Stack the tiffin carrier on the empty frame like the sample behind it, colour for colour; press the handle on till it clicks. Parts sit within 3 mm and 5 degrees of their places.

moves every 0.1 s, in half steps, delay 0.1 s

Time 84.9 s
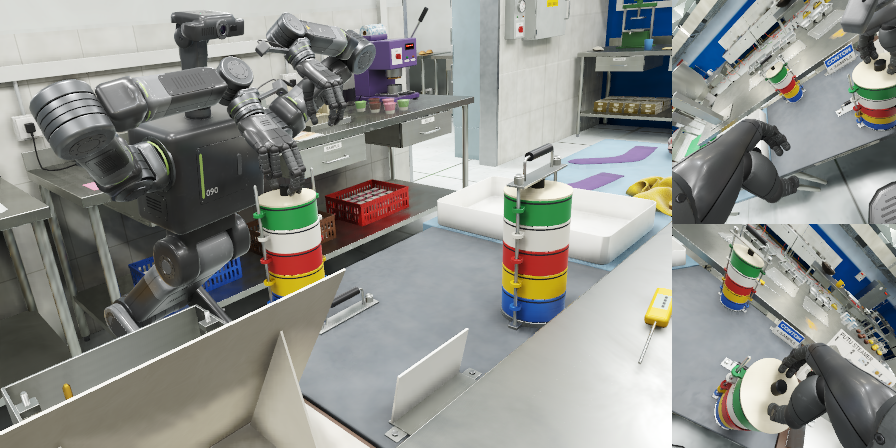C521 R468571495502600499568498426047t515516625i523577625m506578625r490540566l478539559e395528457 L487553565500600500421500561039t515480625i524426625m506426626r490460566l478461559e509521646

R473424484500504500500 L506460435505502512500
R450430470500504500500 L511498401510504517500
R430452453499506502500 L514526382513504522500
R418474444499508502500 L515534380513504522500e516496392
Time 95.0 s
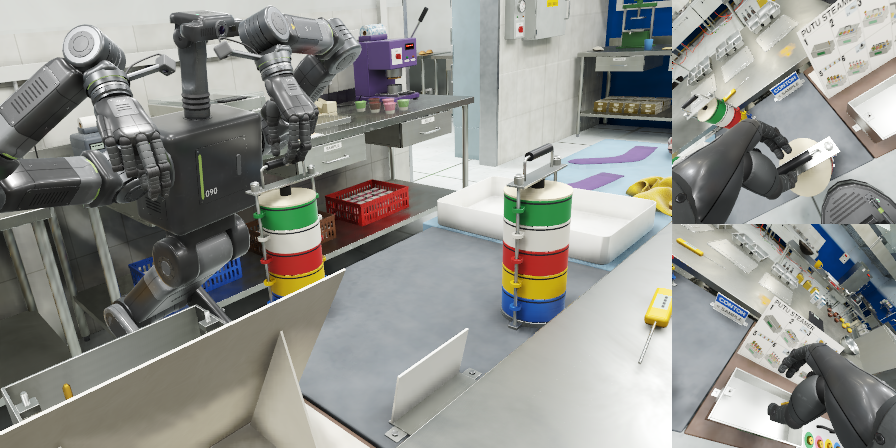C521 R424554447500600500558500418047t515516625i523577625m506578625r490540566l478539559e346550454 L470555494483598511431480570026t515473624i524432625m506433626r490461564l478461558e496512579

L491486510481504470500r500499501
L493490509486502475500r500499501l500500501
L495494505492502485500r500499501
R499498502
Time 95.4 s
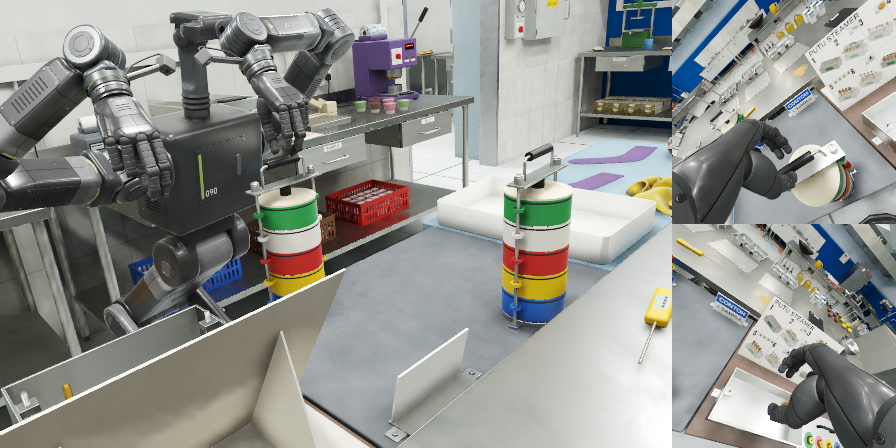C521 R424553447500600500558500418047t515516625i523577625m506578625r490540566l478539559e346550454 L469554495500600501431500572026t515473624i524432625m506433626r490460565l479461560e493508582

hold
hold
hold
L501500504t500495500i500505500m500506499
L501500504499498502500
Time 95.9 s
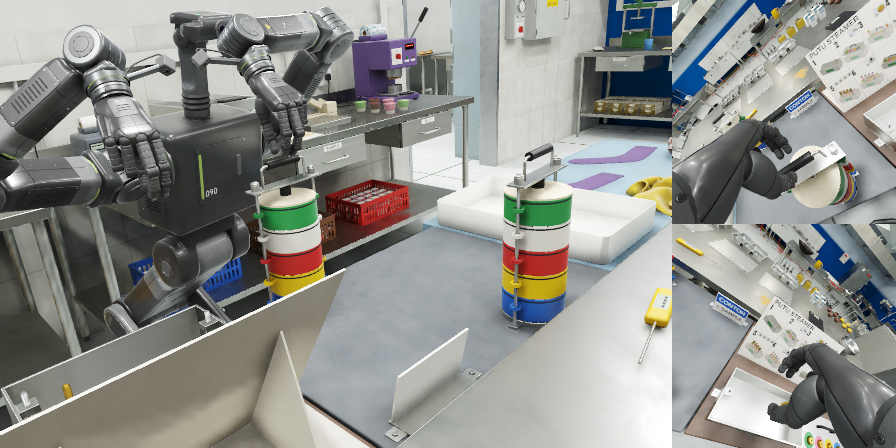C521 R424554447500600500558500418047t515516625i523577625m506578625r490540566l478539559e346550454 L469554495500600501431500573024t515472624i524433625m506434626r490460566l478461560e493508582

L501500504t500495500i500505500m500506500
L499500504t500495500i500505500m500504500
Lt500496500i500505500m500505500
L499500504t500495500i500505500m500505500
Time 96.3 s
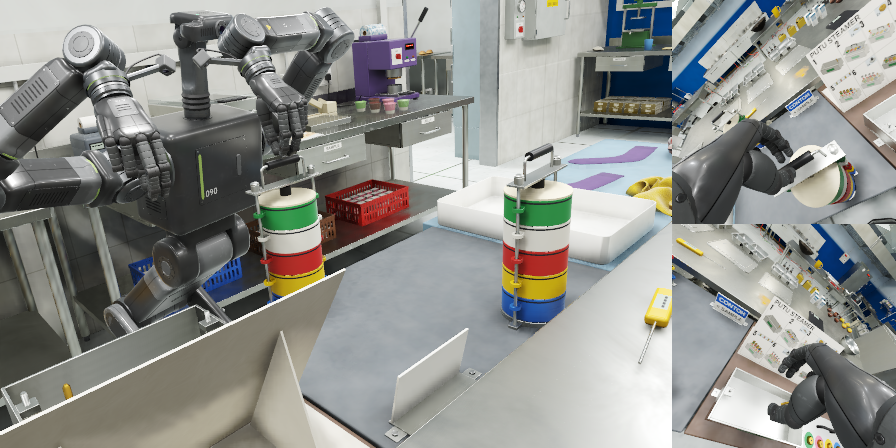C521 R424554447500600500558500418047t515516625i523577625m506578625r490540566l478539559e346550454 L469554495500600500431499572010t515466625i524440625m506441625r490460566l478461560e494508582

L499506504t500495500i500505500m500505500
L501512504t500495500i500505500m500505500
L501516504t500495500i500505500m500505500
L499520504t500497500i499503500m500499500e499500498
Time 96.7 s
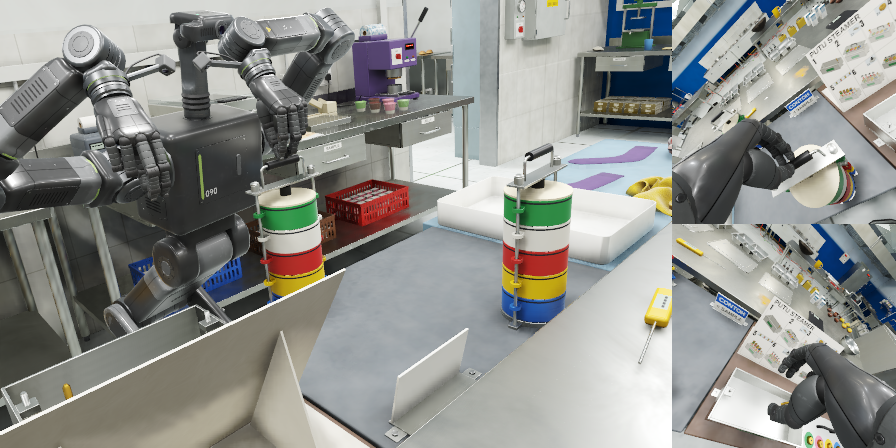C521 R424553447500600500558500418047t515516625i523577625m506578625r490540566l478539559e346550454 L469555495500600500431500572000t515460625i524446626m506448624r490460566l478461560e494508582

L498526506t500494497i499503498m500501499r500500499l501500499
L496530505l501500498
Li499501499r500500498
L498528506l500500498
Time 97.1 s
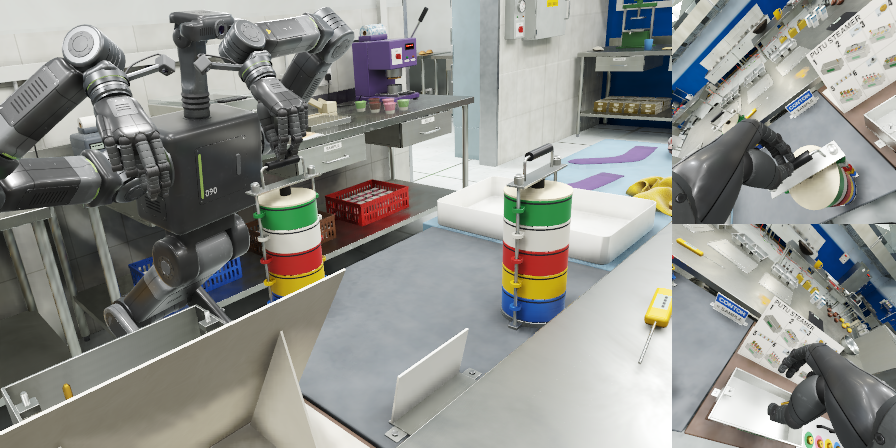C521 R424554447500600500558500418047t515516625i523577625m506578625r490540566l478539559e346550455 L469556495500600499431501572000t515460623i523447625m506447622r490460564l479461558e494508582

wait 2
L498510506t501496499i500500499m500501502
L498496506t500504500i501494500m500495502r500500501l500500501
L498490506t500512501i501488501m500488503r500500502l500500502
L499490504t500515501i500486501m500486502
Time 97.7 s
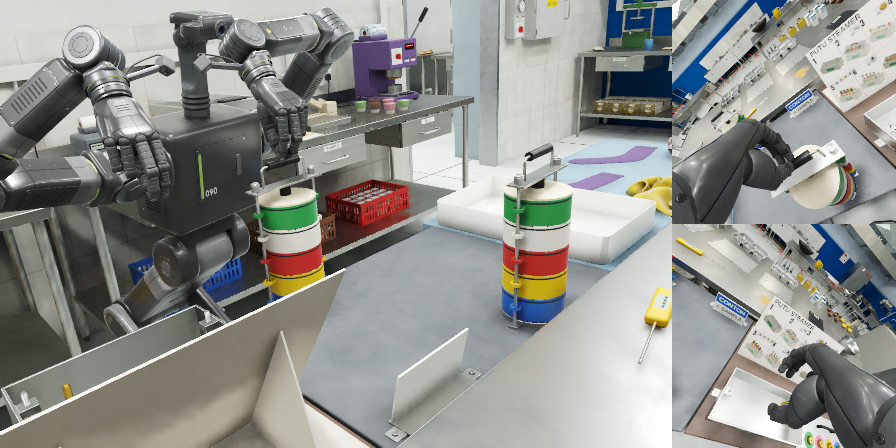C521 R424554447500600500558500418047t515516625i523577625m506578625r490540566l478539559e346550454 L469556495500600500431500572000t515459623i523446624m506446623r490460564l479461557e494508582

L499492504t500511501
L499500504i500496500m500496500r500500501
L499508502
L501514502
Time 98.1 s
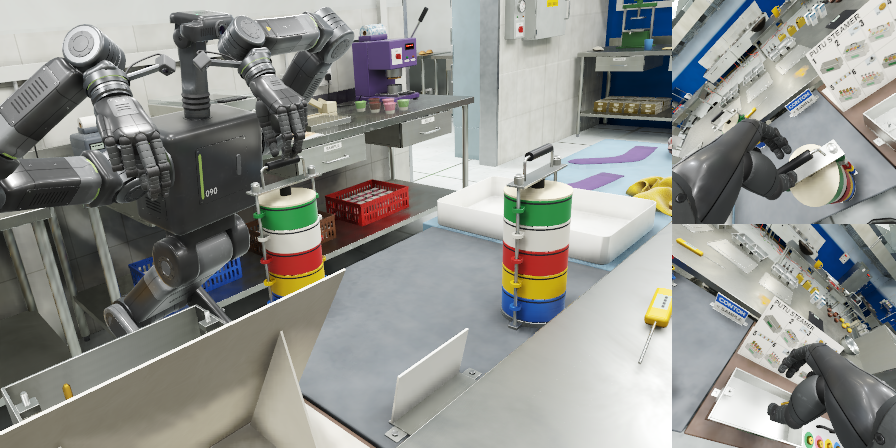C521 R424553447500600500558500418047t515516625i523577625m506578625r490540566l478539559e346550455 L469555496500600500431500572027t515474624i524432625m506432625r490460566l479461559e494508582

L501518502
L499518502
L499512502
hold
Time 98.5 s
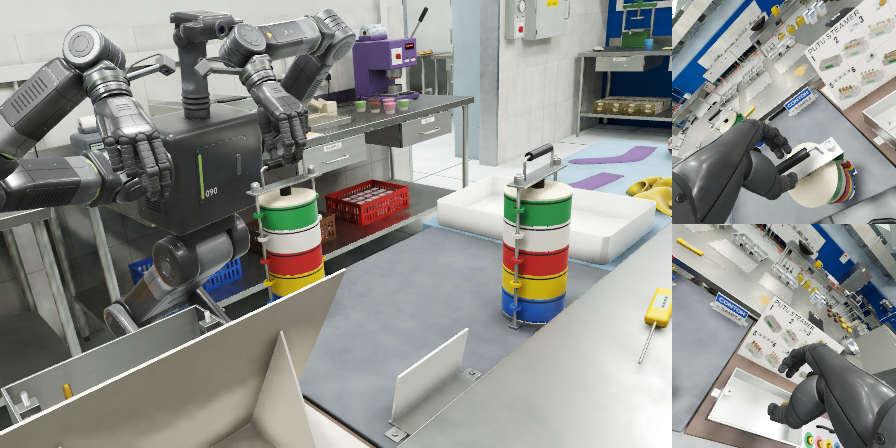C521 R424553447500600500558500418047t515516625i523577625m506578625r490540566l478539559e346550455 L469559495499600500431499572027t515474625i524432625m506432625r490460566l479461559e495509581

hold
hold
Lt500494500i500504500m500505500
hold
Lt500494500i500505500m500505500
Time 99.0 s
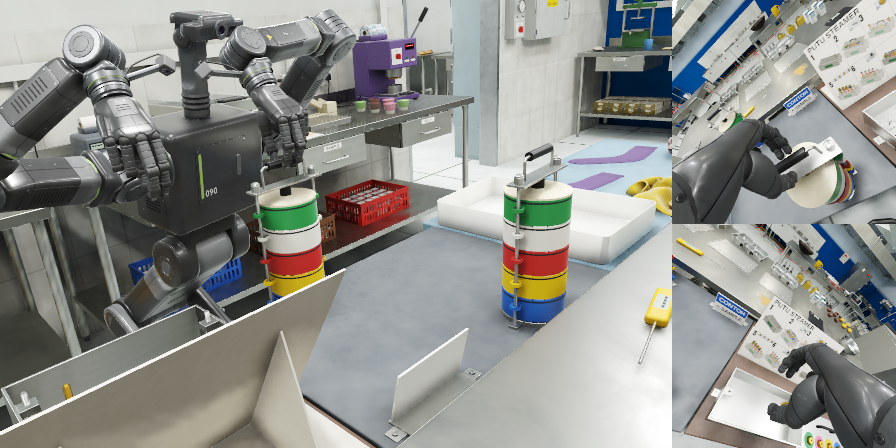C521 R424553447500600500558500418047t515516625i523577625m506578625r490540566l478539559e346550455 L469559495500600500431499572020t515470625i524435625m506436625r490460566l479461559e495509581

Lt500495500i500505500m500505500
Lt500495500i500505500m500505500
Lt499500500i500503500m500501500
Lt500492497i499503499m500503498r500500499
Lt501484494i498506497m500507496r500500497l500500498
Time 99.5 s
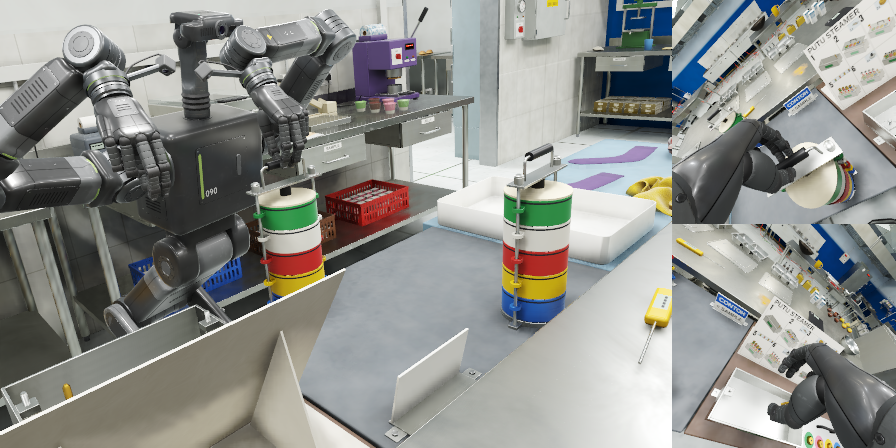C521 R424554447500600500558500418047t515516625i523577625m506578625r490540566l478539559e346550454 L469559495500600500431499572013t515467625i524439626m506439626r490460566l479461559e495509581

Lt502478491i498510496m499510495l501500497
Lt502480492r500500497
Lm499510496r500500497l501499497
Lr500500497
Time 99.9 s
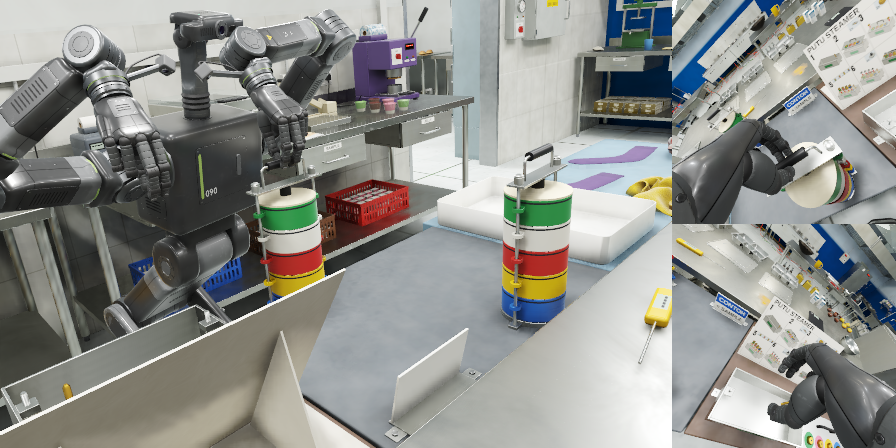C521 R424554447500600500558500418047t515516625i523577625m506578625r490540566l478539559e346550454 L469559495500600500431499572011t515465624i523439625m506439625r490460562l479461556e495509581

Lr500500497l500500498
Lr500500497l500500498
hold
Lr500499498l500499498
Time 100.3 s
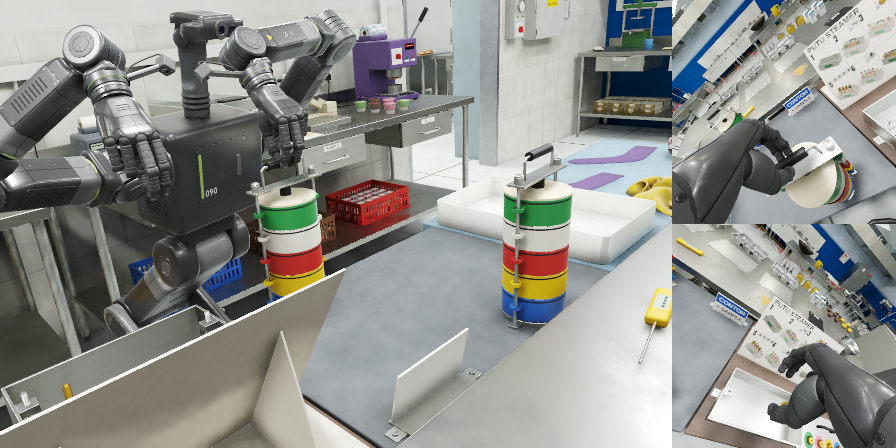C521 R424554447500600500558500418047t515516625i523577625m506578625r490540566l478539559e346550454 L469559495500600500431499572011t515465624i523440625m506440625r491460559l479460553e495509581

L501496504
L501494504
L501492504r499499499l500499499
L501490504
L501488504
Lt502481493r500499499
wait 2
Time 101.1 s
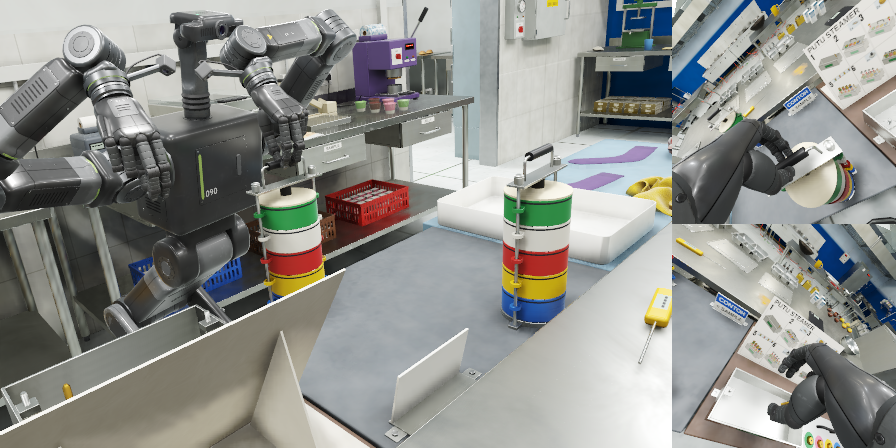C521 R424554447500600500558500418047t515516625i523577625m506578625r490540566l478539559e346550454 L469559496500600501431499572011t515465624i523439625m506439625r490458557l478458551e495509582

L499492502t501490497i499505499m500505498
L499494502t500499500i500501500m500501500
L499494504t500501500i500499500m500499500
L499488504t500501500i500498500m500498500
